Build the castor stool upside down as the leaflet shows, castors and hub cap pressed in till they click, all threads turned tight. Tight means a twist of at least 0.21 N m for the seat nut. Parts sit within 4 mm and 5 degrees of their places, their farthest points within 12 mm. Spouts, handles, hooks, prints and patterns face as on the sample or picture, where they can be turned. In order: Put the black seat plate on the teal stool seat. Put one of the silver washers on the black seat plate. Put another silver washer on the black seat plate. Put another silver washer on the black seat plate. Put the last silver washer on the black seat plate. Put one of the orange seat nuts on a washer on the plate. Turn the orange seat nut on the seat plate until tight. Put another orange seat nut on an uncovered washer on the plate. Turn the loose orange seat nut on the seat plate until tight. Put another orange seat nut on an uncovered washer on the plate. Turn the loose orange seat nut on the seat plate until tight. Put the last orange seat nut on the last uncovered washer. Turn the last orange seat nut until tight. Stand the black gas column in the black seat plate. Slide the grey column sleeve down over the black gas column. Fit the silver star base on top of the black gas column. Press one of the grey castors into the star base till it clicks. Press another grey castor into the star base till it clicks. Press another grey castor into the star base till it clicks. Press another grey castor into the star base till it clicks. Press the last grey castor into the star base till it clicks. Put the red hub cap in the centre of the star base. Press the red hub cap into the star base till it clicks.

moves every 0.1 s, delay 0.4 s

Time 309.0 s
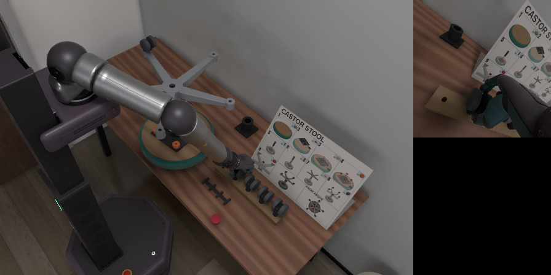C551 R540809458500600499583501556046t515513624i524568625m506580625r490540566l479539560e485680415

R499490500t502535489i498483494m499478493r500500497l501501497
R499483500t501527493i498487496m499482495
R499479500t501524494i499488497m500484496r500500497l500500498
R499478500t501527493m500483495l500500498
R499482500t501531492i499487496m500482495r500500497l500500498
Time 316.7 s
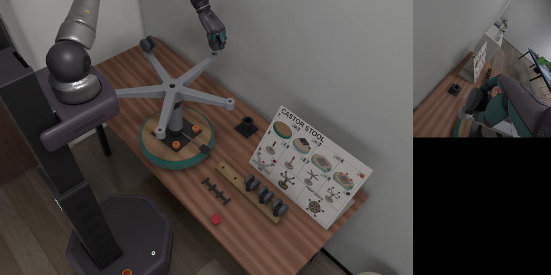C551 R514718553504600502565499424039t515517624i524565625m506578626r490543556l478541551e419635532

hold
hold
hold
hold
R500503499
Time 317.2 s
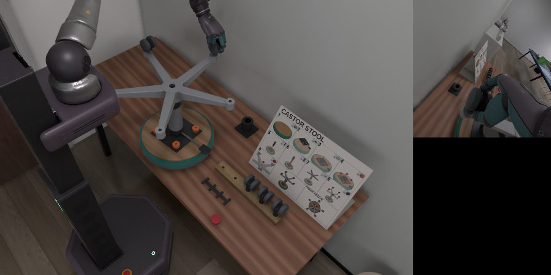C551 R514723553504600502565499424039t515517624i524565625m506578626r490543556l478541551e420637532

R500508499
R502512501499501502500
R505513503497500503500
R507513505496500504500
R507514505496500504500t503536489m499479493
R505515504497500503500
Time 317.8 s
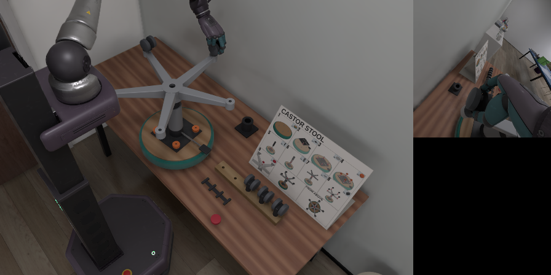C551 R514724553504600502565499424039t515517624i524565625m506578626r490543556l478541551e421639533

R503515503498500502500
R501516500
R500518500
R499518499t503536489i497485495m500481495
hold
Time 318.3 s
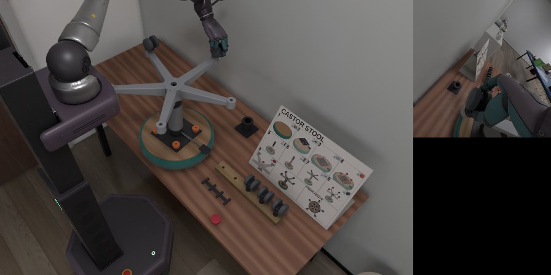C551 R517729556499600496565498424039t515517624i524565625m506578625r490543556l478541551e427645533

hold
hold
hold
R496509496501500500500
R494503494502500499500
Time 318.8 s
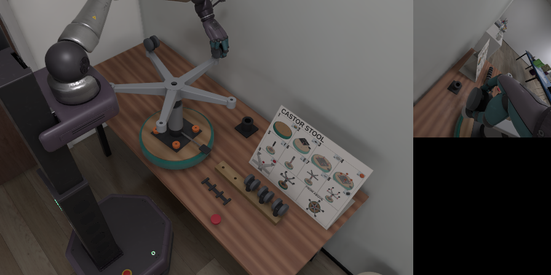C551 R517731556499600496565498424039t514517624i523565625m506577625r490543556l478541551e429647533

R492496492503500498500
R491490490503500498500
R491484489503501498500e480486501
R492481490503501498500e483486500
R495482493e489488499
R498486496501500499500e495490498
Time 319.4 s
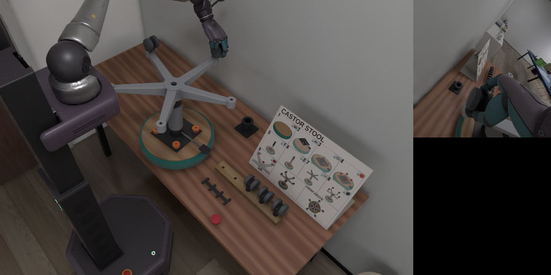C551 R516729555501600499565499424039t515517624i523565625m507578625r490543556l478541551e424643533

R500490498
hold
hold
hold
R501500500
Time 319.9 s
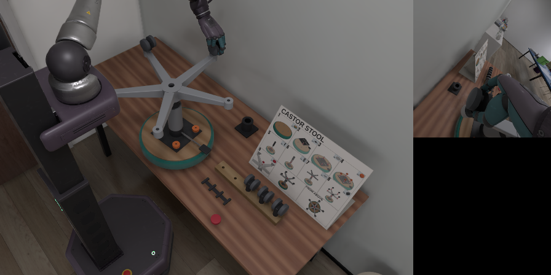C551 R514723553503600501564499424039t514517624i523565625m506578626r490543556l478541551e420638533

R501503500
R501505500
R500505500
hold
R499501499
hold
